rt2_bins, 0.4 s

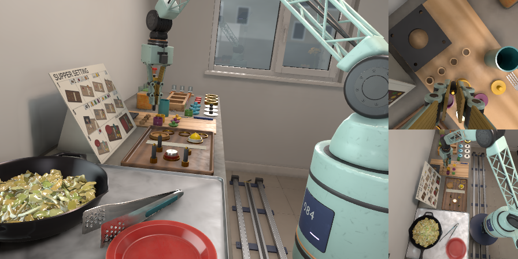R 511 -754 115, 1 -2 -100, -87 -50 0, 12. Base. Camera 596 599 385, -20 -94 -28, -98 18 9

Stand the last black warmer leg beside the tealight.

0 110 201 129 128 128 128 243 128 128 128
